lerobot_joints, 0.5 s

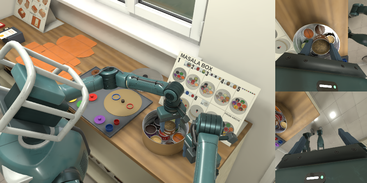R joints 115 49 -92 98 -71 105 -129, 442 -237 290, 0 0 -100, 0 -100 0, 110. L joints 83 13 -74 75 80 -102 -39, 521 39 142, 0 0 -100, -99 14 0, 55. Torso joints 397. Base. Camera 86 -553 1035, 31 65 -69, 90 -43 0
{"right_j1.pos": 115.3, "right_j2.pos": 49.2, "right_j3.pos": -91.6, "right_j4.pos": 98.2, "right_j5.pos": -70.8, "right_j6.pos": 104.8, "right_j7.pos": -128.7, "right_grip.pos": 100, "left_j1.pos": 83.1, "left_j2.pos": 13.5, "left_j3.pos": -74.0, "left_j4.pos": 74.8, "left_j5.pos": 79.8, "left_j6.pos": -102.0, "left_j7.pos": -38.5, "left_grip.pos": 50, "t1.pos": 397.4, "forward.pos": 0.0, "left.pos": 0.0, "turn_left.pos": 0.0}

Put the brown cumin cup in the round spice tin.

{"right_j1.pos": 115.3, "right_j2.pos": 49.2, "right_j3.pos": -91.6, "right_j4.pos": 98.2, "right_j5.pos": -70.7, "right_j6.pos": 104.7, "right_j7.pos": -128.7, "right_grip.pos": 100, "left_j1.pos": 82.8, "left_j2.pos": 10.3, "left_j3.pos": -74.6, "left_j4.pos": 71.1, "left_j5.pos": 78.6, "left_j6.pos": -100.6, "left_j7.pos": -39.0, "left_grip.pos": 45, "t1.pos": 397.4, "forward.pos": 0.0, "left.pos": 0.0, "turn_left.pos": 0.0}
